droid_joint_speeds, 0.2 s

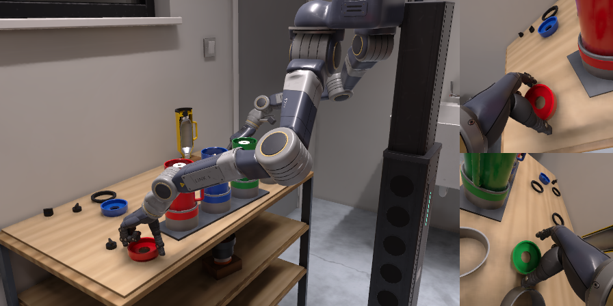R joints 42 54 -89 58 92 -50 -61, 551 -161 69, 0 0 -100, 43 90 0, 96, tips 15 -12 123, 23 104 125, 6 106 125, -10 40 66, -21 40 60. L joints 98 52 -105 72 64 -31 -12, 422 490 35, 0 0 -100, -99 -11 0, 96, tips 15 12 123, 24 -106 124, 6 -106 125, -10 -40 66, -21 -39 60. Torso joints 670. Base. Camera -345 1141 615, 56 -77 -31, -81 -59 -1

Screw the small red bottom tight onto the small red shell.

[0.00, 0.00, 0.00, 0.00, 0.00, 0.00, 0.00, 0.00, 0.000, 0.000, 0.000, 0.000, 0.000, 0.000, 0.000, 0.000, 0.000, 0.000, 0.000, 0.000, 0.000, 0.000, 0.000, 0.00, 0.00, 0.00, 0.00, 0.00, 0.00, 0.00, 0.11, 0.000, -0.050, 0.005, 0.000, 0.050, 0.006, 0.000, 0.032, 0.001, 0.000, 0.000, 0.000, 0.000, 0.000, 0.000, 0.000, 0.000, 0.000, 0.00]
